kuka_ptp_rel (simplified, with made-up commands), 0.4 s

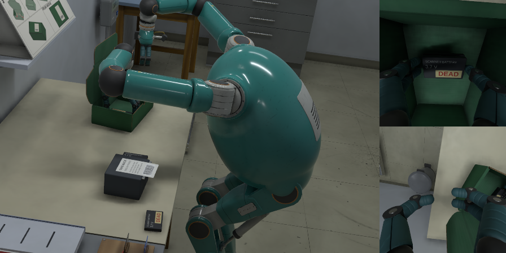R joints 129 79 -75 114 108 -94 -46, 473 -197 137, 2 0 -100, -37 93 0, 30, tips 0 -24 130, 12 23 131, -12 23 131. L joints 123 51 -80 107 -84 85 80, 478 46 29, 0 0 -100, 100 -4 0, 87, tips 0 53 145, 12 -51 147, -12 -51 147. Torso joints 293. Base. Camera -104 1819 972, 15 -87 -46, -97 -23 11

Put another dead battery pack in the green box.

R: PTP_REL {A1 0.01, A2 -0.05, A3 -0.01, A4 -0.02, A5 0.00, A6 -0.01, A7 0.03}
R: GRIP(29.9)
L: PTP_REL {A1 4.66, A2 2.80, A3 4.14, A4 1.39, A5 6.15, A6 5.22, A7 -0.96}
L: GRIP(87.1)
